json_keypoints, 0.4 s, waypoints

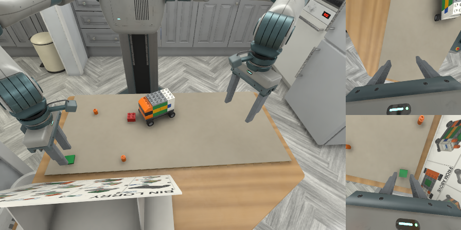R 731 -202 52, 0 0 -100, 99 10 0, 46. L 651 368 158, 0 0 -100, -90 -43 0, 90. Base. Camera 1064 92 594, -67 9 -74, 8 100 5
{"right": {"points": [731.4, -202.2, 172.0, 698.7, -205.5, 52.0, 763.9, -198.7, 52.0]}, "left": {"points": [651.0, 368.4, 277.5, 601.5, 344.8, 157.6, 700.5, 391.7, 157.5]}, "base": [0.0, 0.0, 0.000]}

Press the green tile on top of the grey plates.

{"right": {"points": [731.3, -201.2, 154.4, 698.6, -204.5, 34.5, 763.9, -197.7, 34.4]}, "left": {"points": [651.2, 368.4, 277.4, 601.5, 344.8, 157.5, 700.6, 391.7, 157.3]}}
